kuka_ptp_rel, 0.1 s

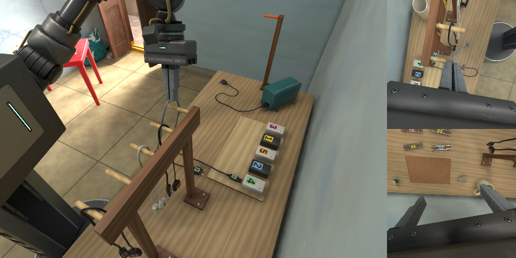R joints 152 22 -144 86 -76 56 134, 515 -321 396, 0 0 -100, 0 100 0, 110. L joints 138 32 -113 97 -62 45 -121, 520 166 369, 6 -38 -93, -95 27 -17, 2. Torso joints 644. Camera 667 -227 688, -17 67 -72, 98 21 -3

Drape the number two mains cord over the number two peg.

R: PTP_REL {A1 -0.10, A2 -0.12, A3 -0.03, A4 -0.15, A5 0.01, A6 0.05, A7 -0.04}
L: PTP_REL {A1 -0.49, A2 -0.62, A3 -0.33, A4 -1.13, A5 0.14, A6 0.06, A7 -0.58}
L: GRIP(0.0)
